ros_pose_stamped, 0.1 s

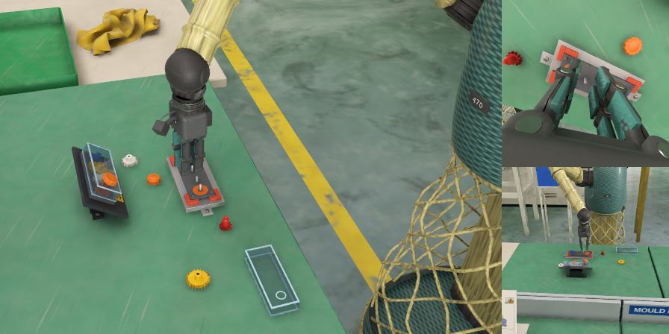R 786 -189 94, 0 -1 -100, 10 -100 1, 23. Base. Camera 1098 850 961, -32 -71 -63, -93 37 4
pose: {position: {x: 0.7861, y: -0.1891, z: 0.0938}, orientation: {x: 0.999, y: 0.048, z: 0.002, w: 0.005}}
gripper: {position: 0.0229}
base: {forward: 0.0000, left: 0.0000, turn_left: 0.000}

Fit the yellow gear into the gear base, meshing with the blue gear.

pose: {position: {x: 0.8014, y: -0.1380, z: 0.0971}, orientation: {x: 0.999, y: 0.040, z: 0.002, w: 0.005}}
